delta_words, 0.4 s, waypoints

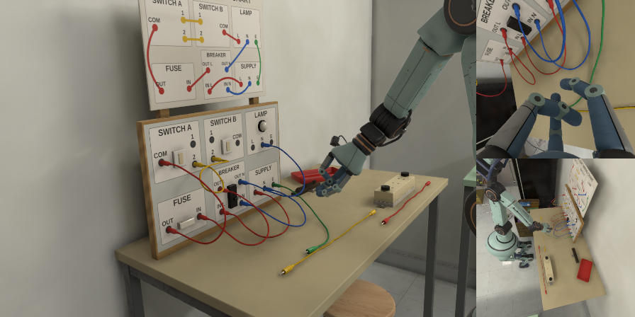R 198 305 963, -70 71 12, 70 71 -11, 26, tips 0 29 102, 15 8 147, -15 9 146. Base. Camera 425, -1 21 98, 100 6 0

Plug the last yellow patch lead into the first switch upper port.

R left 20 down 16 near 101 tipaway 4 ccw 27 tipright 2 close 1t500500500i500500500m500500500
